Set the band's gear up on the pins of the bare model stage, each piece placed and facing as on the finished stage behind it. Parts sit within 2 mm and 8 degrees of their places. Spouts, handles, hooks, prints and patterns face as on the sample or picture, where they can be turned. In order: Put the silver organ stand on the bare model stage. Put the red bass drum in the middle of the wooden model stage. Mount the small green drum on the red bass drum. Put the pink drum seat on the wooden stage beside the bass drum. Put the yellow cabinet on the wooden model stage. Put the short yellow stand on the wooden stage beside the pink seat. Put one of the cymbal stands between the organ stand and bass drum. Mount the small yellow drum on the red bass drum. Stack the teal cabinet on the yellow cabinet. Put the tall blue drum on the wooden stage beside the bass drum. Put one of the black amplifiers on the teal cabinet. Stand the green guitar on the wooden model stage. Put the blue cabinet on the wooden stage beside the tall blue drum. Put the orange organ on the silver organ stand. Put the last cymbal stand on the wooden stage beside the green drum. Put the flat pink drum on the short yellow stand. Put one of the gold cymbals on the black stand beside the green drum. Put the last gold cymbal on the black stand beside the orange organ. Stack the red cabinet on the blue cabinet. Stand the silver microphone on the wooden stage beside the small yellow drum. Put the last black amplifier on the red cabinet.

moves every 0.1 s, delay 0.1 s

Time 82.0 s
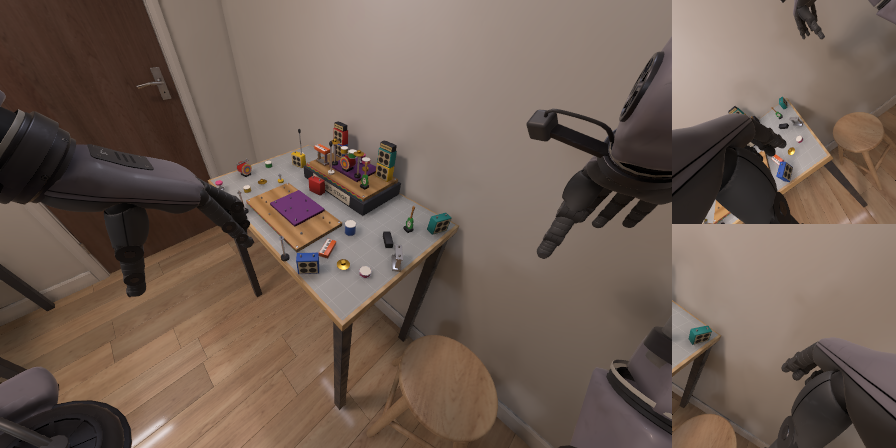C542 R581562313500600500575500566096t515488623i526605624m505606625r484606622l460602603e555574243 L463557295500600500425500434096t515512623i526395624m505394625r484394622l460398603e373545285 E549542

hold
R500499500 L500499500
R500497500e500497500 L500497500e500497500
R500493500e500493500 L500493500e500493501
R500490500e500490500 L500490500e500490501
R500487500e500487500 L500487500e500487501
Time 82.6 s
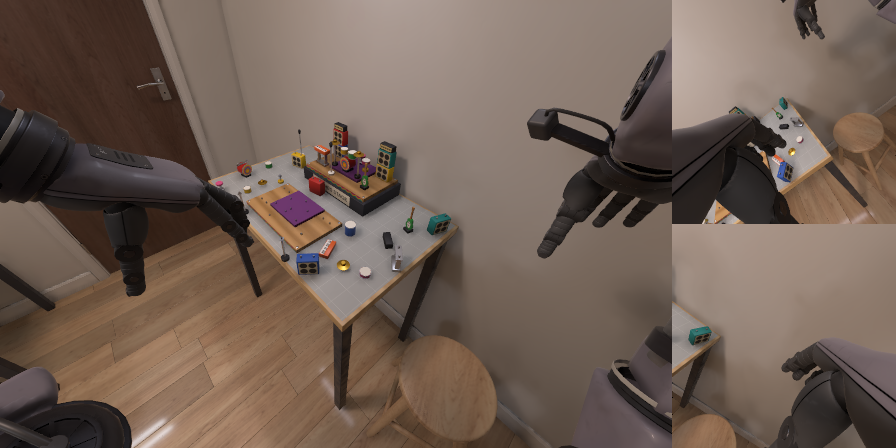C541 R579558315500600500576500565096t515488623i526605624m505606625r484606622l460602603e552571246 L460553299500600500424500435096t515512623i526395624m505394625r484394622l460398603e370542290 E549542

R500484500e500484500 L500484500e500484501
R500480500e500480500 L500480500e500480500
R500478500e500478500 L500478500e500478498
R500475500e501474499 L500475500e499474494
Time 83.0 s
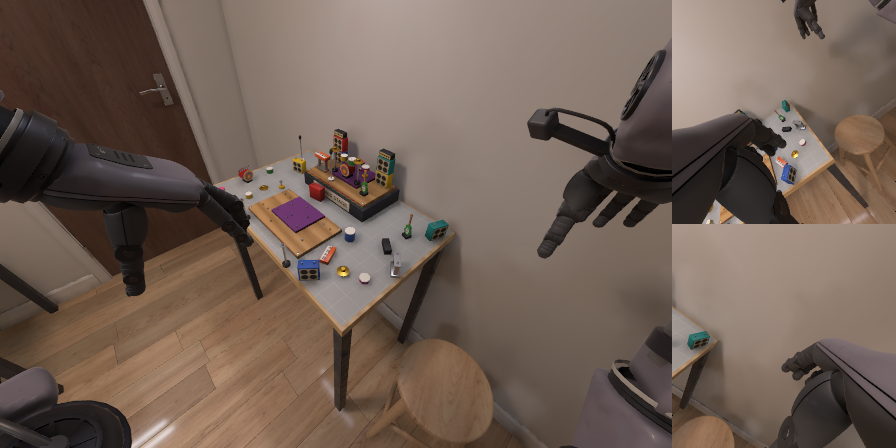C542 R578557314500600500575500566096t515488623i526605624m505606625r484606622l460602603e551570244 L459552297500600500425500434096t515512623i526395624m505394625r484394622l460398603e369541287 E549542

R500475500e501474499 L500475500e499474494
R500477500e500476500 L500477500e500476496
R500478500e500478500 L500479500e500479499
R500480500e500480500 L500480500e500480501
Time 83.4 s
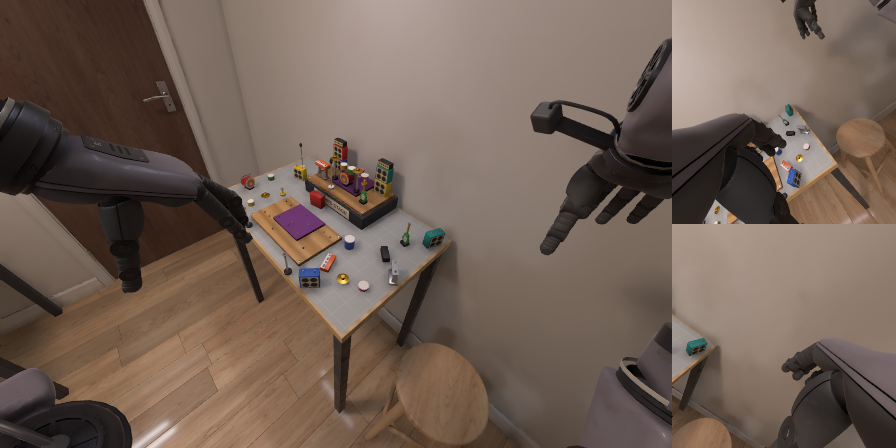C542 R579557314500600500576500565096t515488623i526605624m505606625r484606622l460602603e552569245 L460552298500600500424500435096t515512623i526395624m505394625r484394622l460398603e369540286 E549542

R500480500e500480500 L500480500e500480501
R500481500e500481500 L500481500e500481502
R500480500e500480500 L500480500e500480501
R500480500e500480500 L500480500e500480501
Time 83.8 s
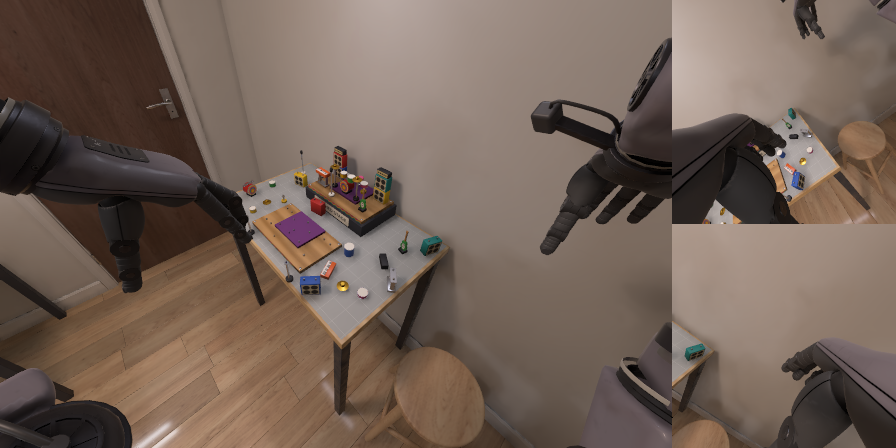C542 R575555316500600500577500564096t515488623i526605624m505606625r484606622l460602603e548567246 L457550300500600500423500436096t515512623i526395624m505394625r484394622l460398603e366538289 E549542

R500479500e500479500 L500479500e500479499
R500480500e500480500 L500480500e500479500
R500480500e500480500 L500480500e500480501
R500481500e500481500 L500481500e500481502
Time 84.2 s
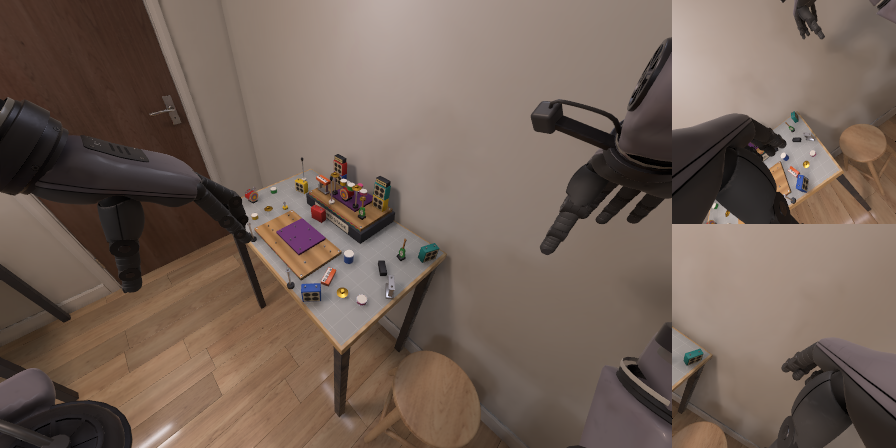C542 R577556316500600500576500565096t515488623i526605624m505606625r484606622l460602603e551568246 L458551298500600500424500434096t515512623i526395624m505394625r484394622l460398603e368539287 E549542

R500478500e500478500 L500478500e500478499
R500478500e500478500 L500478500e500478499
R500479500e500479500 L500479500e500479501
R500479500e500479500 L500479500e500479500
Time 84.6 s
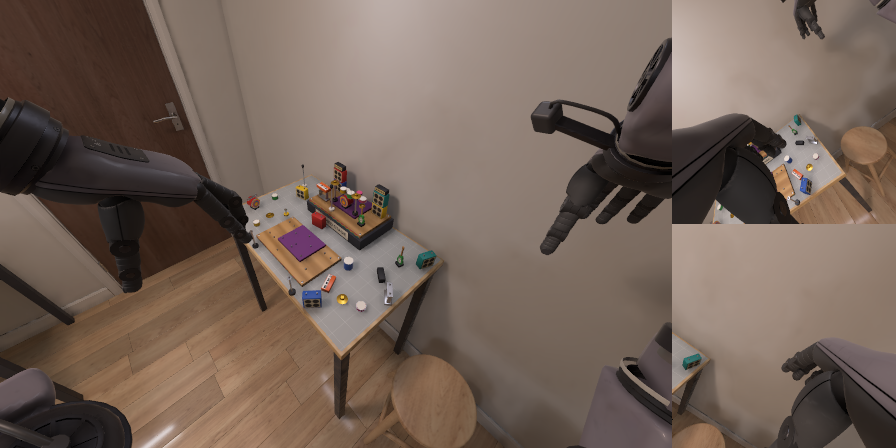C541 R573557316500600500576500565096t515488623i526605624m505606625r484606622l460602603e547570246 L455552299500600500424500435096t515512623i526395624m505394625r484394622l460398603e364541287 E549542

R500479500e500478500 L500478500e500478499
R500479500e500479500 L500479500e500479500
R500480500e500480500 L500480500e500480502
R500480500e500481500 L500481500e500481502
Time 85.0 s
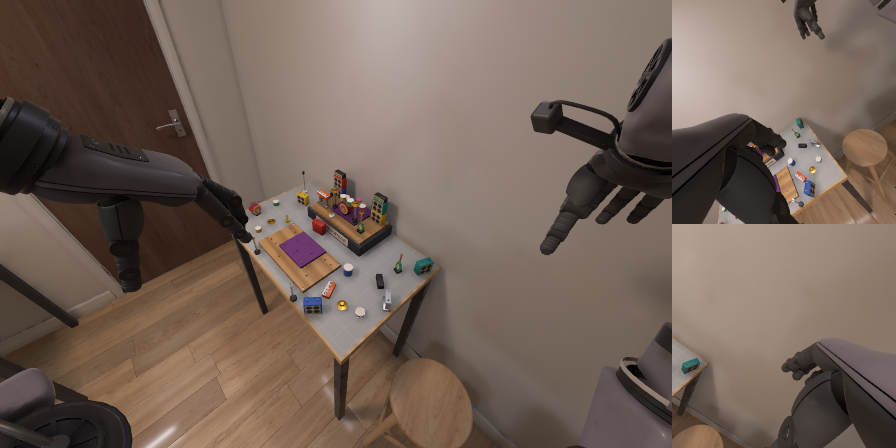C541 R581554315500600500576500565096t515488623i526605624m505606625r484606622l460602603e555567245 L462550298500600500424500434096t515512623i526395624m505394625r484394622l460398603e372538286 E549542

R500479500e500478500 L500479500e500479499
R500479500e500478500 L500479500e500479499
R500480500e500480500 L500480500e500480501
R500479500e500479500 L500479500e500479501
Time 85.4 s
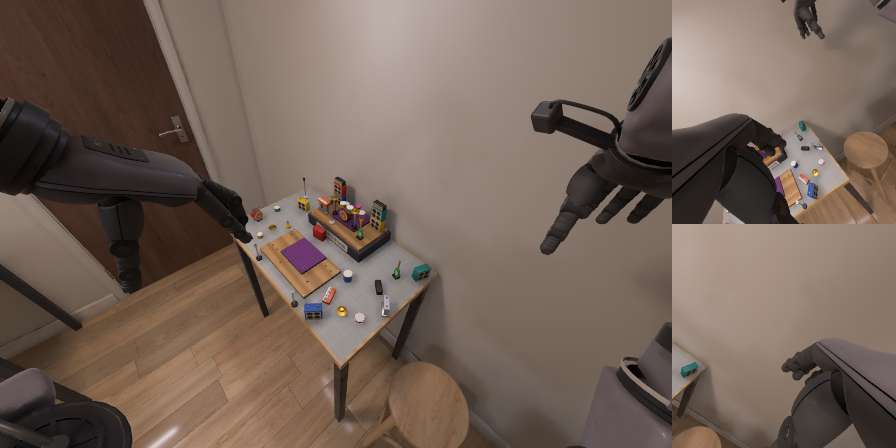C542 R578556314500600500576500565096t515488623i526605624m505606625r484606622l460602603e552568244 L460551297500600500424500435096t515512623i526395624m505394625r484394622l460398603e369539285 E549542

R500478500e500478500 L500478500e500478500
R500478500e500478500 L500478500e500478500
R500478500e500478500 L500478500e500478500
R500479500e500479500 L500479500e500479501
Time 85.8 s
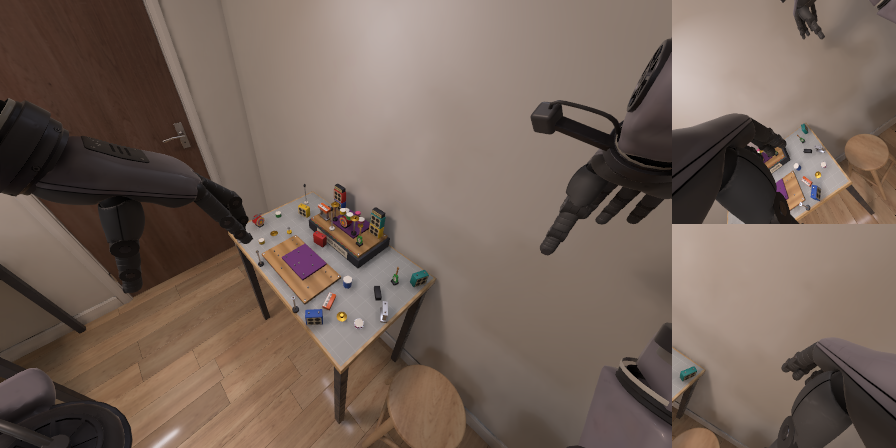C542 R577558314500600500576500565096t515488623i526605624m505606625r484606622l460602603e550570244 L458553297500600500424500435096t515512623i526395624m505394625r484394622l460398603e368542285 E549542

R500479500e500479500 L500479500e500479500
R500479500e500479500 L500479500e500479501
R500478500e500477500 L500478500e500478500
R500479500e500478500 L500479500e500479500
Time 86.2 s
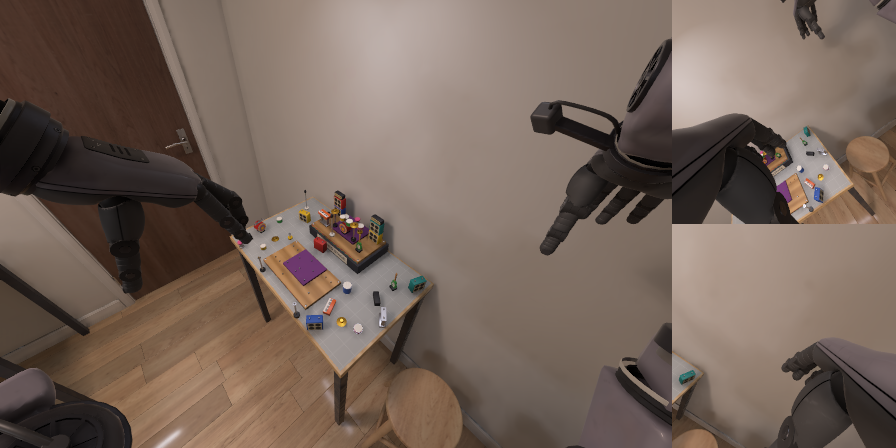C542 R576559313500600500576500565096t515488623i526605624m505606625r484606622l460602603e550571243 L458554296500600500424500435096t515512623i526395624m505394625r484394622l460398603e367542284 E549542

R500481500e500481500 L500481500e500481501
R500480500e500480500 L500480500e500480500
R500479500e500479500 L500479500e500479500
R500480500e500480500 L500480500e500480502
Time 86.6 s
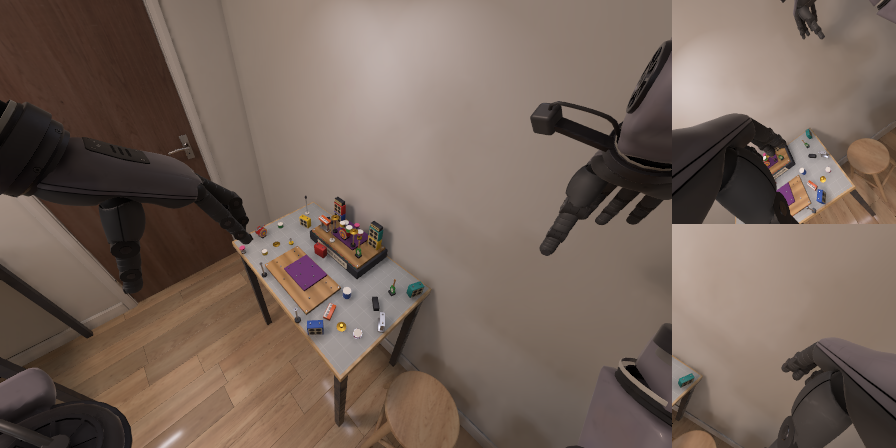C542 R579558314500600500575500566096t515488623i526605624m505606625r484606622l460602603e552570244 L460553296500600500425500434096t515512623i526395624m505394625r484394622l460398603e369541285 E549542

R500482500e499483501 L500482500e501483506
R500486500e499486501 L500486500e501486508
R500489500e499489501 L500489500e501489505
R500492500 L500492500e500492501
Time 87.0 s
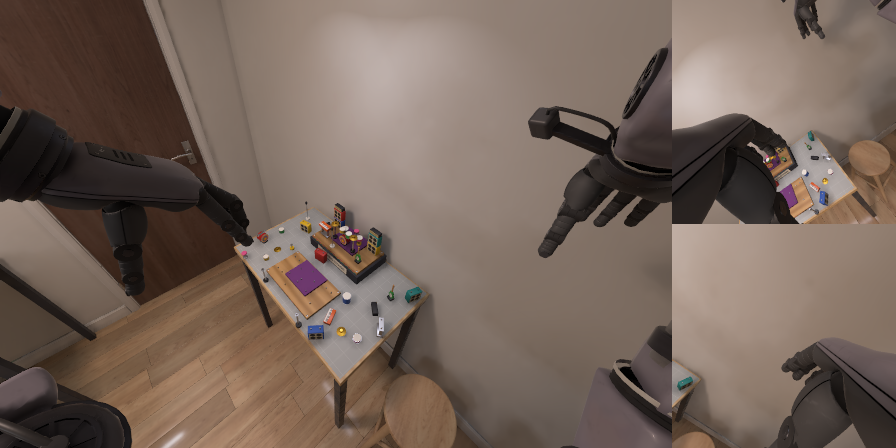C542 R580557315500600500577500564096t515488623i526605624m505606625r484606622l460602603e552570245 L461553300500600500423500436096t515512623i526395624m505394625r484394622l460398603e371541292 E549542

L500495500e500495498
R500498500
hold
hold
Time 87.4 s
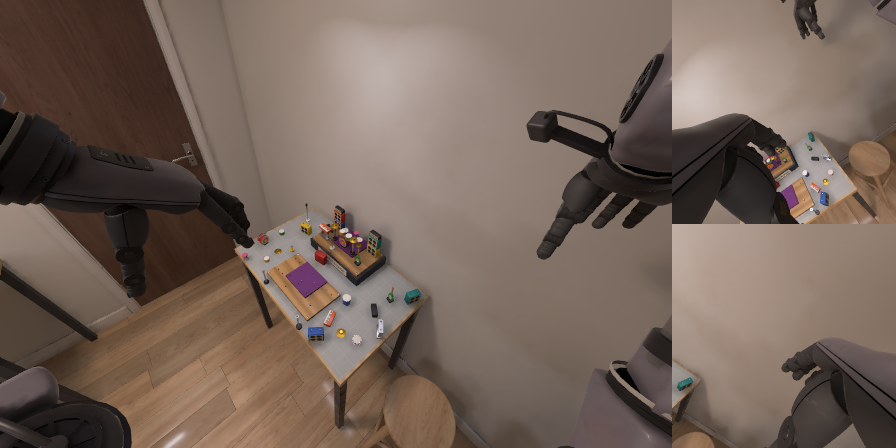C542 R581559318500600500576500565096t515488623i526605624m505606625r484606622l460602603e554572248 L463554301500600500424500435096t515512623i526395624m505394625r484394622l460398603e372543293 E549542

B500501500
B501505500
B502512500
B503520500
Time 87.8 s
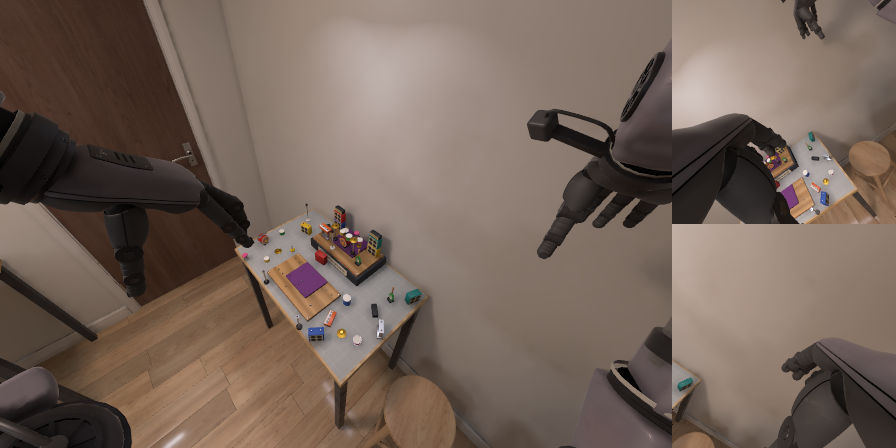C542 R581559319500600500576500565096t515488623i526605624m505606625r484606622l460602603e554572248 L463554302500600500424500435096t515512623i526395624m505394625r484394622l460398603e372543293 E549542

B504527500
B505533500
B505539500
B506544500
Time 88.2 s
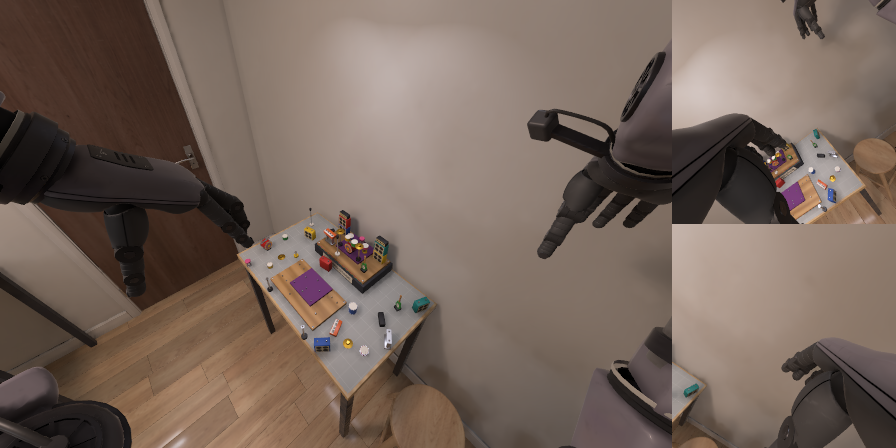C542 R579564316500600500576500565096t515488623i526605624m505606625r484606622l460602603e553576245 L460559300500600500424500435096t515512623i526395624m505394625r484394622l460398603e371548289 E549542

B507550500
B508555500
B509560500
B509563500
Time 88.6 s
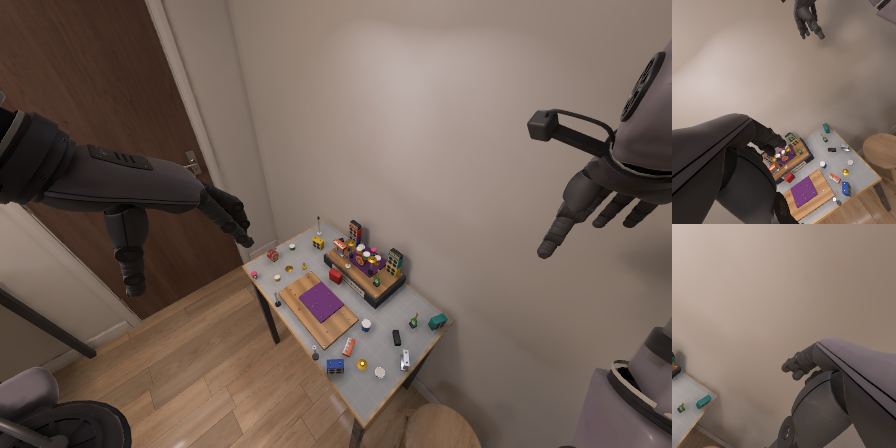C542 R581561314500600500577500564096t515488623i526605624m505606625r484606622l460602603e555573242 L462556299500600500423500436096t515512623i526395624m505394625r484394622l460398603e374545288 E549542

B509566500
B510569500
B511571500
B511572500
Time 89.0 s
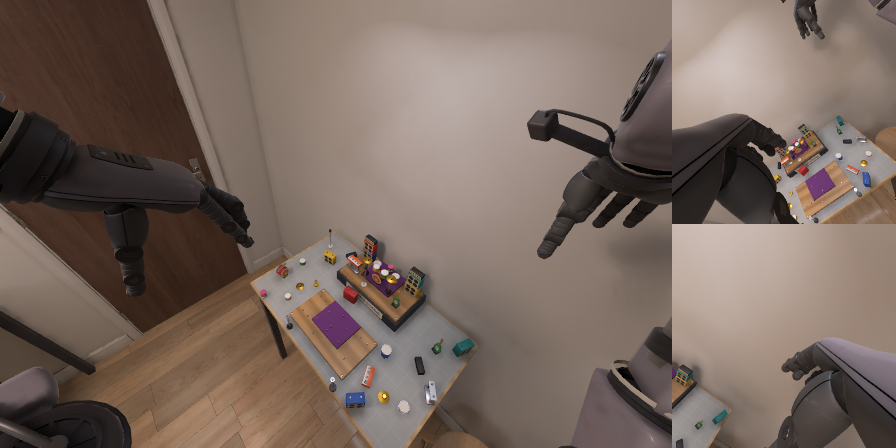C542 R576563319500600500576500565096t515488623i526605624m505606625r484606622l460602603e551575246 L458558303500600500424500435096t515512623i526395624m505394625r484394622l460398603e369546291 E549542

B510572500
B510573500
B510574500
B510572500
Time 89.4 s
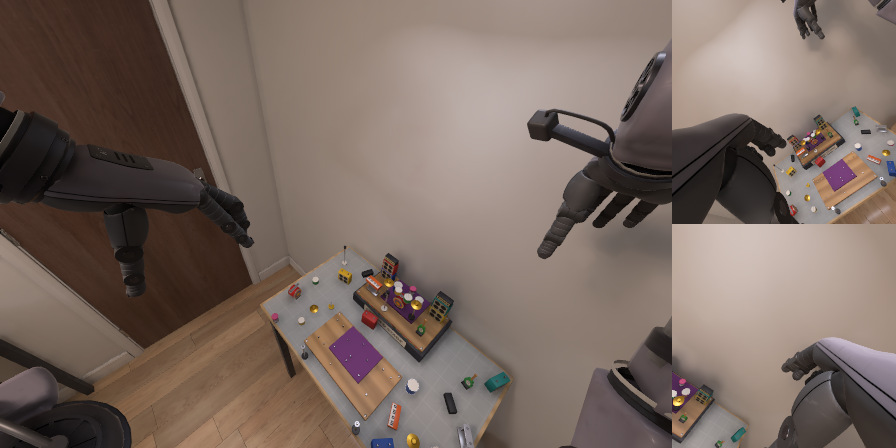C542 R570559316500600500576500565096t515488623i526605624m505606625r484606622l460602603e546571243 L452554299500600500424500435096t515512623i526395624m505394625r484394622l460398603e364543287 E549542

R500500500 B510569500
B510568500
B510564500
B509559500
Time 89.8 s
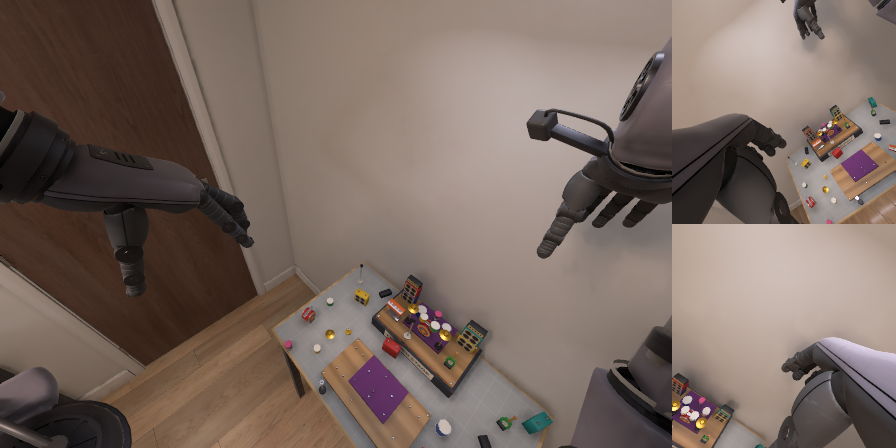C541 R576559319500600500576500565096t515488623i526605624m505606625r484606622l460602603e551571246 L457554302500600500424500435096t515512623i526395624m505394625r484394622l460398603e369543290 E549542

B508556500
B507551500
B506546500
B506540500
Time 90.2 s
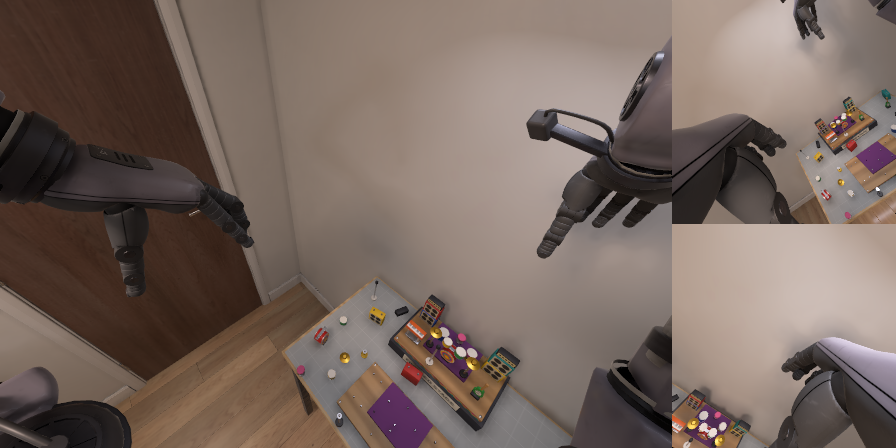C541 R574559314500600500576500565096t515488623i526605624m505606625r484606622l460602603e549571242 L456554297500600500424500435096t515512623i526395624m505394625r484394622l460398603e367543286 E549542

B505534500
B504527500
B503521500
B502514500
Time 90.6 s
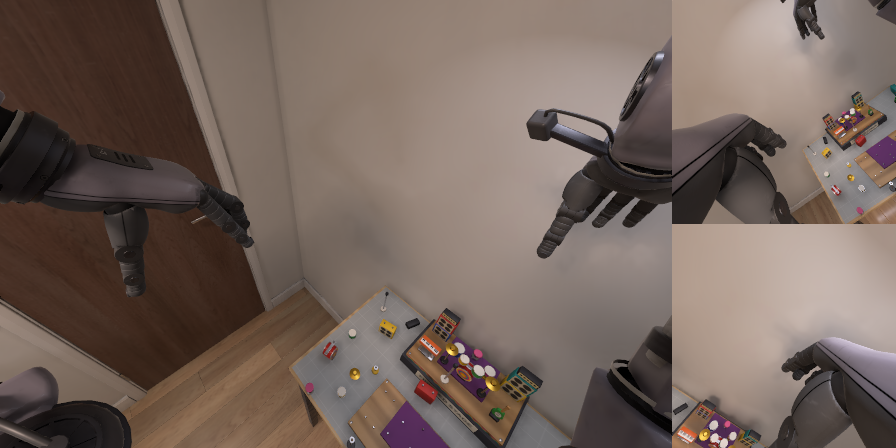C542 R576564316500600500576500565096t515488623i526605624m505606625r484606622l460602603e549576245 L457559299500600500424500435096t515512623i526395624m505394625r484394622l460398603e367547290 E549542

B501507499
hold
hold
hold
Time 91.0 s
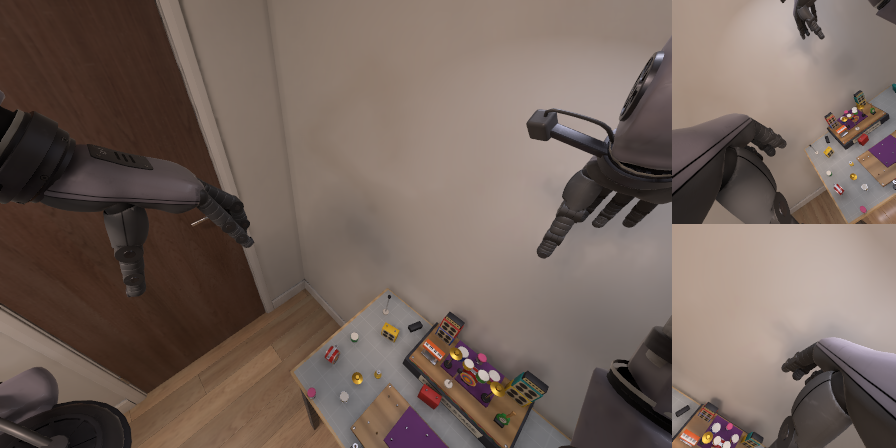C541 R581559315500600500576500565096t515488623i526605624m505606625r484606622l460602603e554572245 L463555298500600500424500435096t515512623i526395624m505394625r484394622l460398603e372543289 E549542

hold
E497502
E480511
E450527
E415547
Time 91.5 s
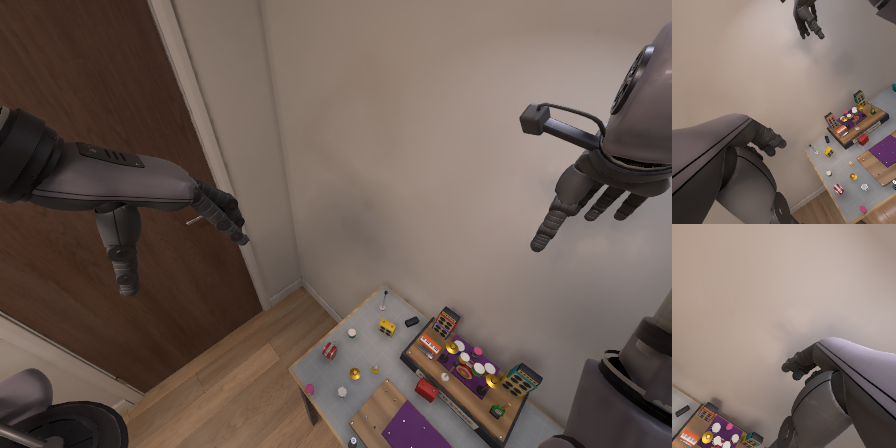C542 R579559317500600500575500567096t515488623i526605624m505606625r484606622l460602603e554572246 L461554297500600500425500433096t515512623i526395624m505394625r484394622l460398603e371543286 E547543

E386563
E370571
E370571
E387562
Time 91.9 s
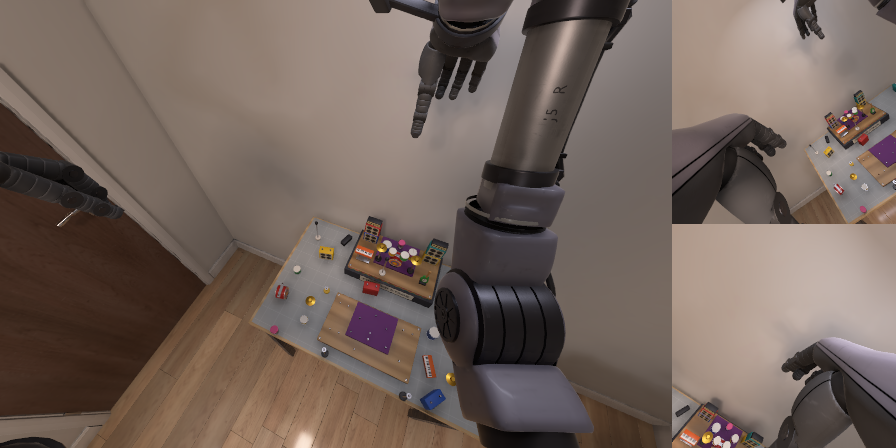C556 R537556336500600500543500590096t515488623i526605624m505606625r484606622l460602603e541568261 L436551272500600500457500410096t515512623i526395624m505394625r484394622l460398603e357539227 E520558

E419545
hold
hold
hold
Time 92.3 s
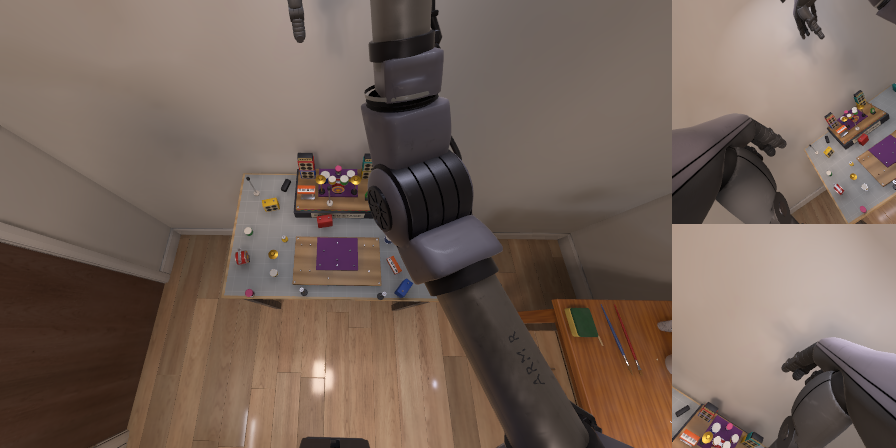C568 R494551349500600500502500600096t515488623i526605624m505606625r484606622l460602603e528564282 L428547249500600500498500400096t515512623i526395624m505394625r484394622l460398603e374535176 E501568

hold
hold
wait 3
L501500502500500499500
L503501505499499496500
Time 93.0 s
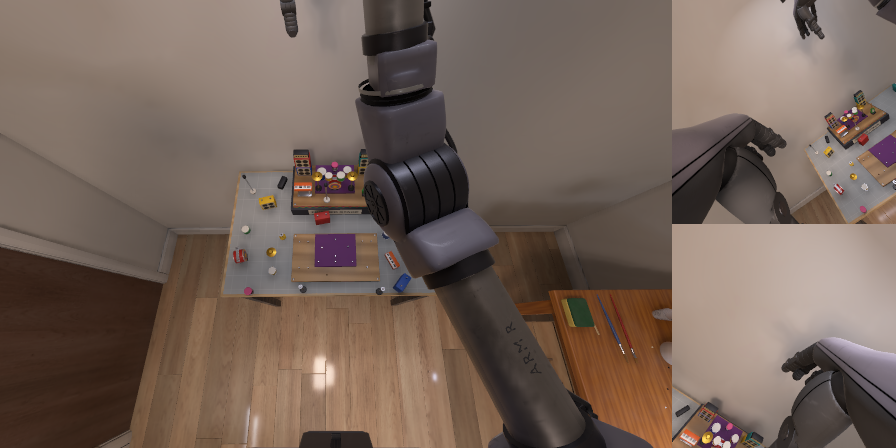C569 R492551349500600500500500600096t515488623i526605624m505606625r484606622l460602603e527564283 L428546248500600500500500400096t515512623i526395624m505394625r484394622l460398603e376535173 E500569

L505502508499498493500
L506503511499497491500
L508504515498496488500
L511504519496495485500
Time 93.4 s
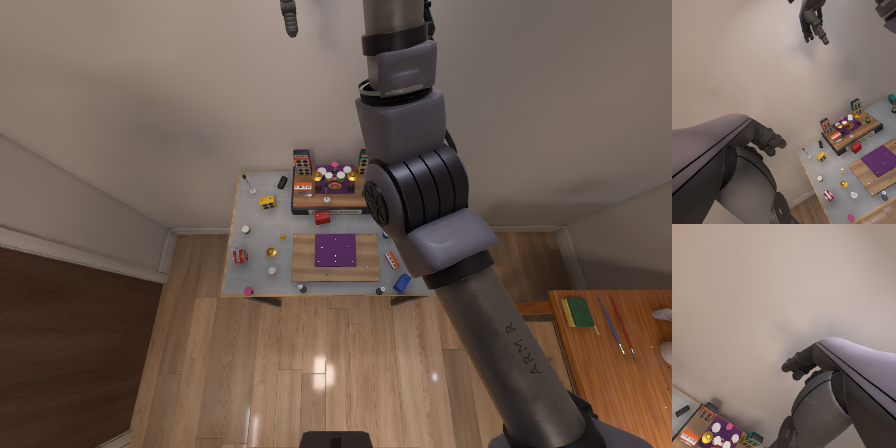C569 R492551349500600500500500600096t515488623i526605624m505606625r484606622l460602603e527564283 L430547252511599498503498400096t515512623i526395624m505394625r484394622l460398603e374536177 E500569

L513505522495494482500
L514507525494492480500
L515509528493490477500
L516510530491488474500
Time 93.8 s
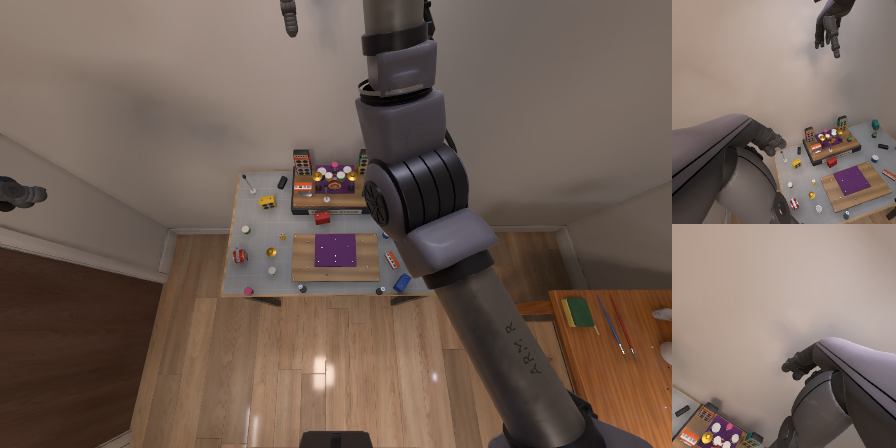C569 R492551349500600500500500600096t515488623i526605624m505606625r484606622l460602603e527564283 L437550261538592493511488401096t515512623i526395624m505394625r484394622l460398603e371537186 E500569

L516511533488486471500
L515514535485484469500
L513517536482482468500
L512520539479479465500
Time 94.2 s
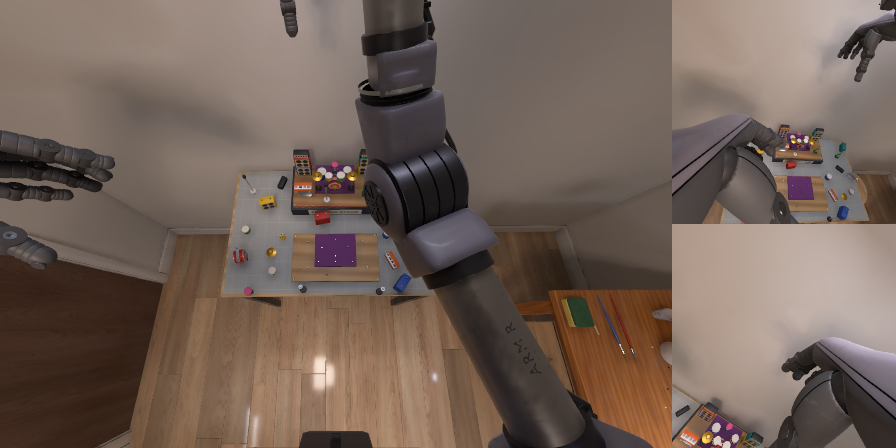C569 R492551349500600500500500600096t515488623i526605624m505606625r484606622l460602603e527564283 L445554276575565489521461410096t515512623i526395624m505394625r484394622l460398603e366545199 E500569

L508524540476477464500
L504530541472475464500
L500538541468473462500
L495546540465472462500e502554508
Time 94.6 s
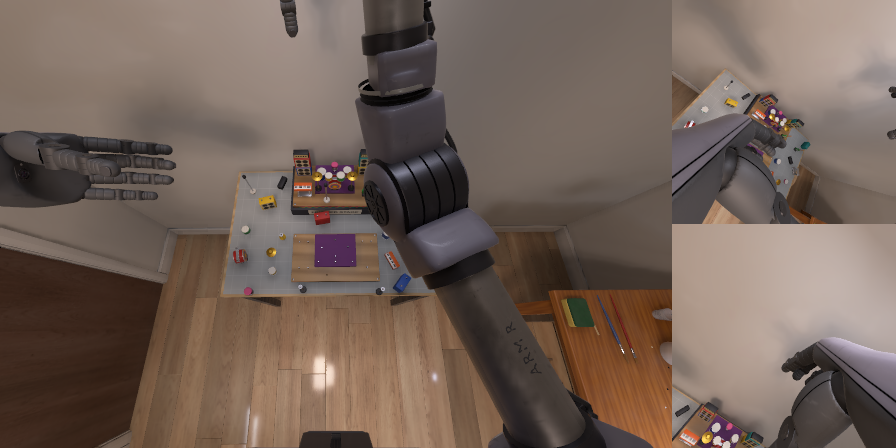C569 R492551349500600500500500600096t515488623i526605624m505606625r484606622l460602603e527564283 L449564294599515505515421441096t515512623i526395624m505394625r484394622l460398603e364563211 E500569

L491555538461470461500e505551499
L484565533458468462500e508550490
L482572527458467459500
L481555522471468459500
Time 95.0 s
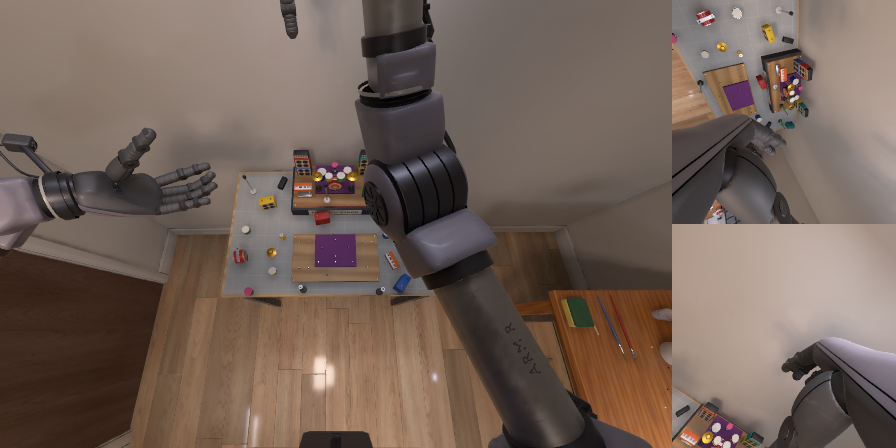C569 R492552349500600500500500600096t515488623i526605624m505606625r484606622l460602603e527564283 L443588311581475552474404493096t515512623i526395624m505394625r484394622l460398603e367588211 E500569

L480528520487469464500
L474514518496469471500
L466514514497468475500
L459524507494466479500
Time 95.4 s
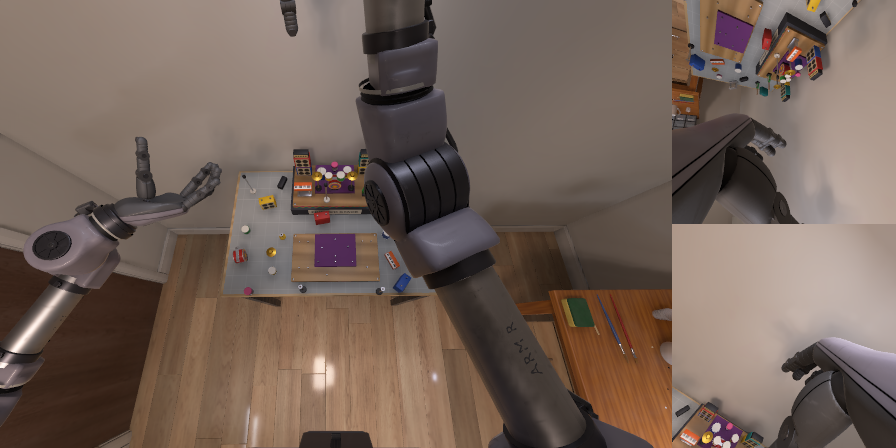C569 R492551349500600500500500600096t515488623i526605624m505606625r484606622l460602603e527563283 L431599320531457585432427488096t515512623i526395624m505394625r484394622l460398603e373606202 E500569

L454536499491465481500
L451547490487464483500
L451558481482465485500
L452564471479466485500
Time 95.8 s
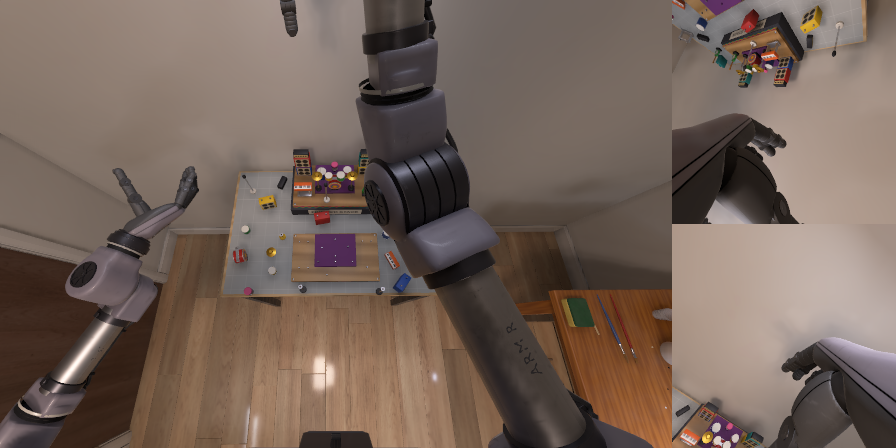C569 R492551349500600500500500600096t515488623i526605624m505606625r484606622l460602603e527563283 L409617319474471592427443462096t515512623i526395624m505394625r484394622l460398603e382617190 E500569

L454569462477466485500
L460570458475466481500
L470566464476468471500
L487547483484474463500
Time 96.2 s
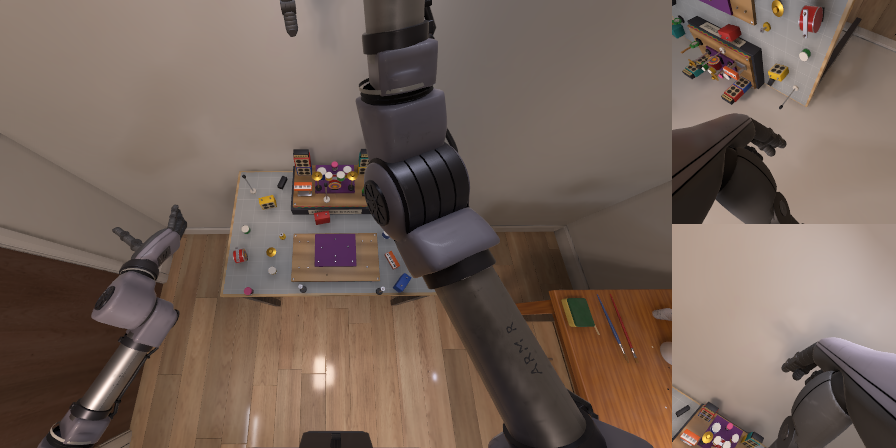C569 R492551349500600500500500600096t515488623i526605624m505606625r484606622l460602603e527563283 L389649302430515570435446447096t515512623i526395624m505394625r484394622l460398603e390623179 E500569

L499529499491478460500
L506520505493480461500
L510515505493482464500
L513512505493483466500
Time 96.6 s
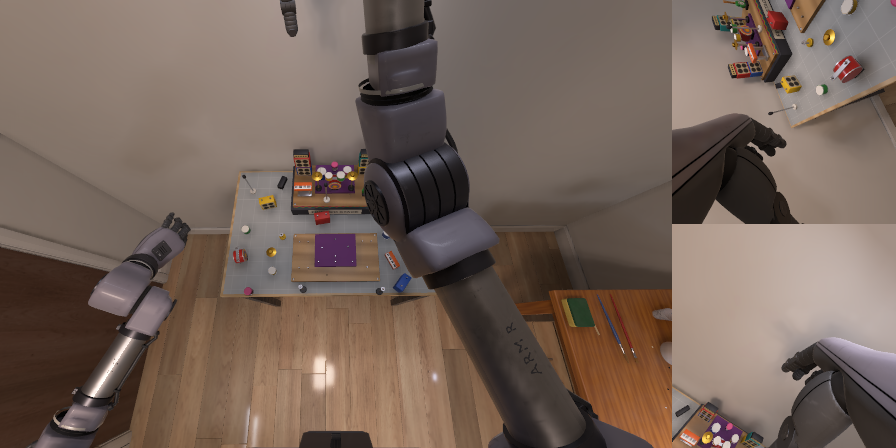C569 R492551349500600500500500600096t515488623i526605624m505606625r484606622l460602603e527563283 L389664299435563542432476431096t515512623i526395624m505394625r484394622l460398603e390625183 E500569

L515509503492484469500
L516507502492485472500
L516504502492487475500
L516502502492488477500
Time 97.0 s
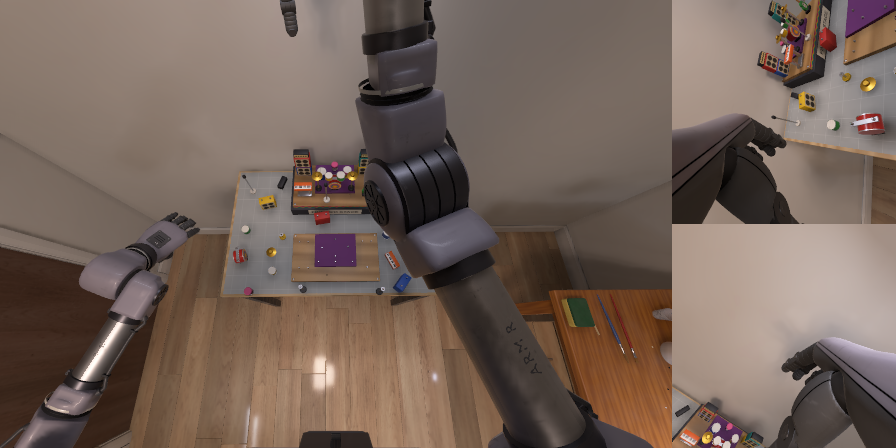C569 R492551349500600500500500600096t515488623i526605624m505606625r484606622l460602603e527563283 L397669299462590521444496417096t515512623i526395624m505394625r484394622l460398603e387624190 E500569

L515500501493490480500
L514499500493491483500
L512498500494492486500
L510498500495494488500
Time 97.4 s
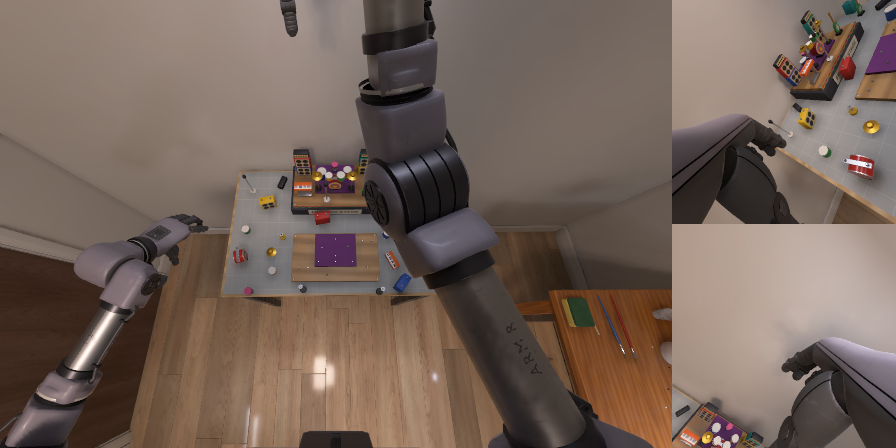C569 R492551349500600500500500600096t515488623i526605624m505606625r484606622l460602603e527563283 L404669299487599507456500410096t515512623i526395624m505394625r484394622l460398603e385623194 E500569

L508498500495495490500
L505498500497497493500
L504499500498498496500
hold
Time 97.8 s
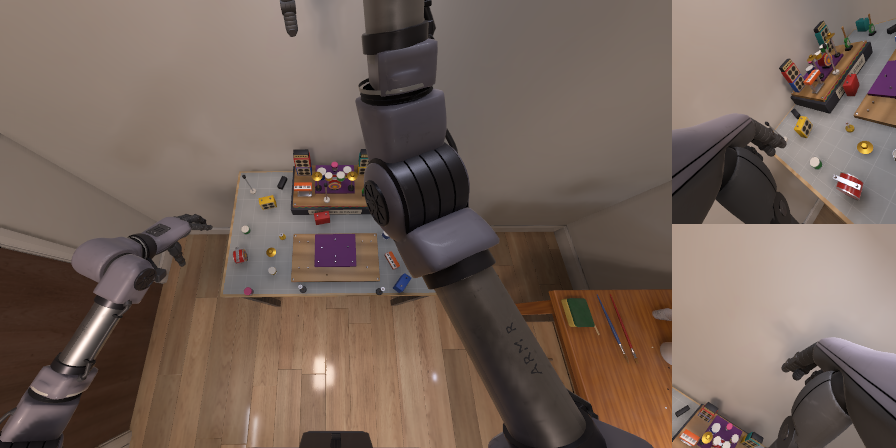C569 R492551349500600500500500600096t515488623i526605624m505606625r484606622l460602603e527563283 L407669299499600501462500407096t515512623i526395624m505394625r484394622l460398603e384621196 E500569

hold
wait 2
R500501500
R501504502500501501500
R503508504499503502500
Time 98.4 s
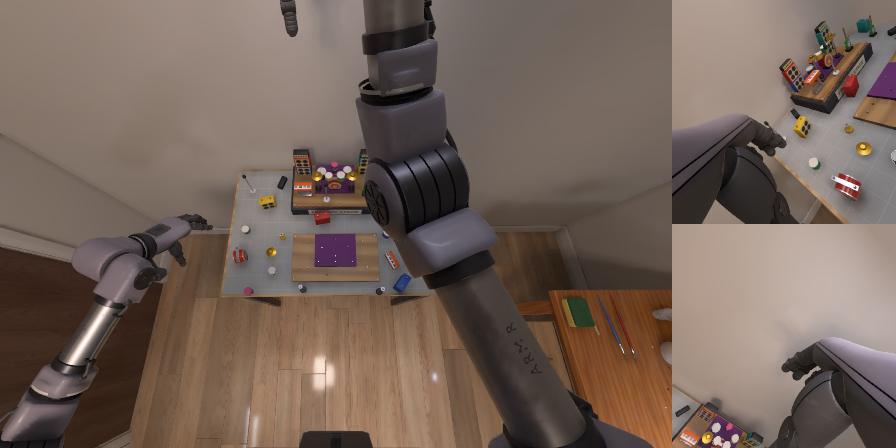C569 R492551349500600500500500600096t515488623i526605624m505606625r484606622l460602603e527564283 L408669299500600500463500407096t515512623i526395624m505394625r484394622l460398603e384622196 E500569

R505513506498506503500
R507519508498508505500
R509526510497510506500
R512532512497511507500
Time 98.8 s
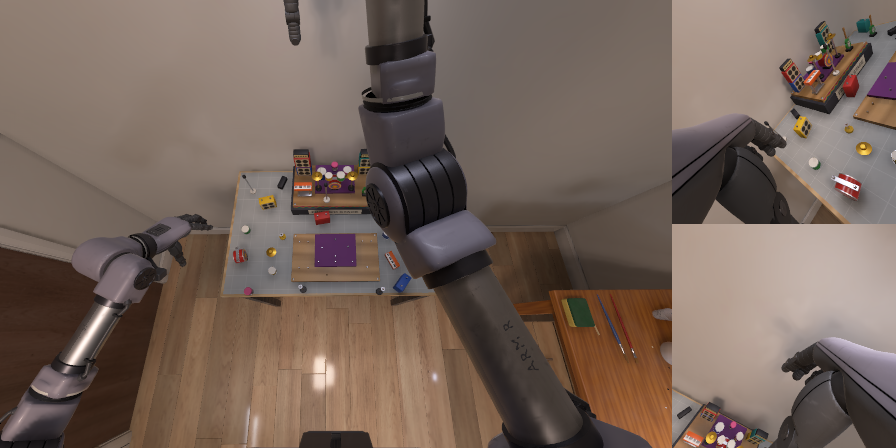C569 R493557351495600498508502600096t515488623i526605624m505606625r484606622l460602603e528567284 L408669299500600500463500407096t515512623i526395624m505394625r484394622l460398603e384622196 E500569

R514537513496513508500
R516544513496516509500
R517548512496518509500
R520556511495520509500
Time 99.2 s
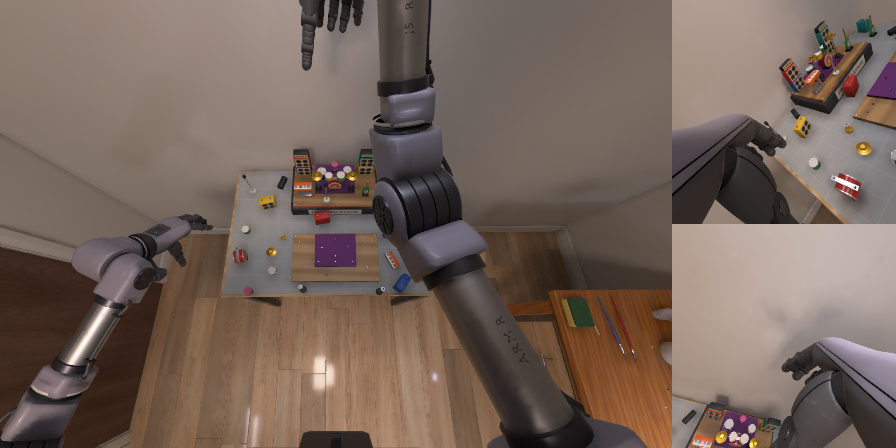C569 R499572356483598495526510596096t515488623i526605624m505606625r484606622l460602603e532578284 L408669299500600500463500407096t515512623i526395624m505394625r484394622l460398603e384622196 E500569

R523561510495522509500
R526566508495525509500
R528571504495526509500
R532576500495527509500
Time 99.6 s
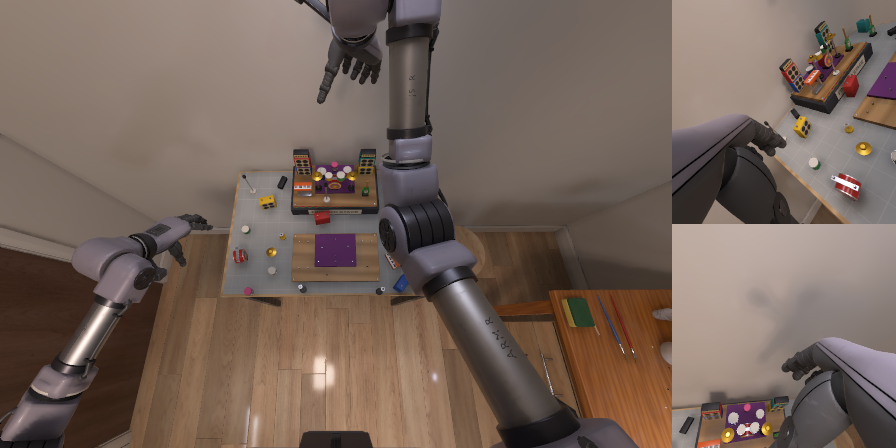C569 R507597361468595496553522582096t515488623i526605624m505606625r484606622l460602603e537595281 L408669299500600500463500407096t515512623i526395624m505394625r484394622l460398603e384622196 E500569

R535577496498528507500
R539572495502527503500
R545564494507525497500
R553552495514521491500
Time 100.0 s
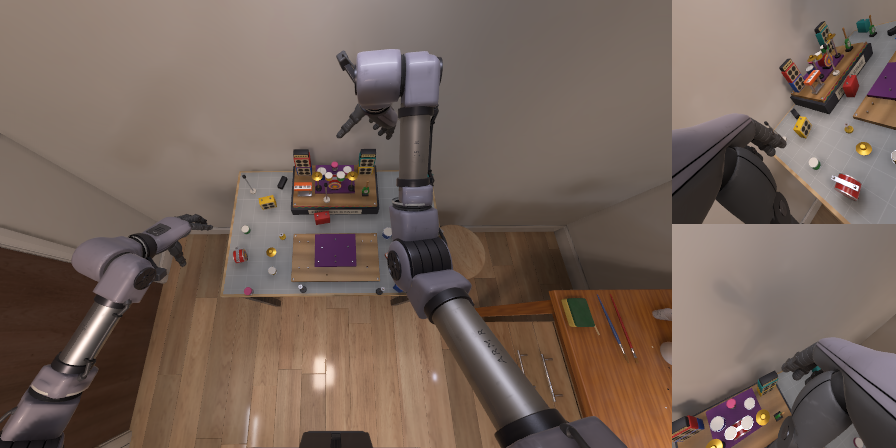C569 R522629360459591508578530555096t515488623i526605624m505606625r484606622l460602603e544616272 L408669299500600500463500407096t515512623i526395624m505394625r484394622l460398603e384622196 E500569

R558538493519516485500
R564529488522513480500
R566522481521509475500
R564519474519505471500
